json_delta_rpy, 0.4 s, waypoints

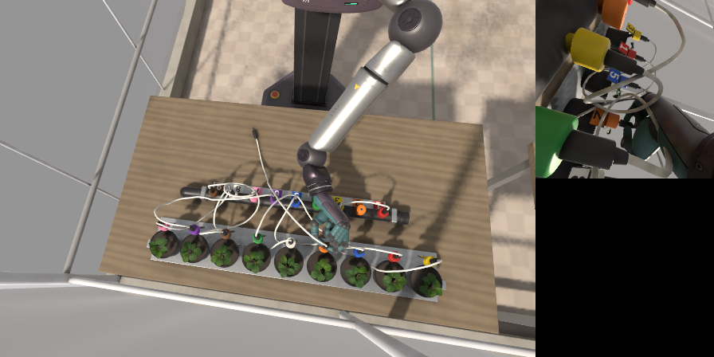R 781 87 123, 93 -27 -27, 32 93 17, 0, tips 12 39 105, 18 59 108, 7 45 63, -10 43 56, -22 42 51. Base. Camera 865 16 909, -30 -11 -95, -15 99 -7

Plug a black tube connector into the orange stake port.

{"arm": {"position": {"x": -0.9, "y": -1.0, "z": -15.6}, "rotation": {"roll": 0.5, "pitch": 0.5, "yaw": 13.8}, "grip": 0.01, "thumb": {"thumb_x": 10.7, "thumb_y": 27.0, "thumb_z": -22.1}, "index": {"index_x": 7.2, "index_y": -29.7, "index_z": -23.7}, "middle": {"middle_x": 0.0, "middle_y": 0.3, "middle_z": -1.1}, "ring": {"ring_x": -0.1, "ring_y": 0.5, "ring_z": -0.4}, "little": {"little_x": 0.6, "little_y": 0.0, "little_z": -0.2}}}
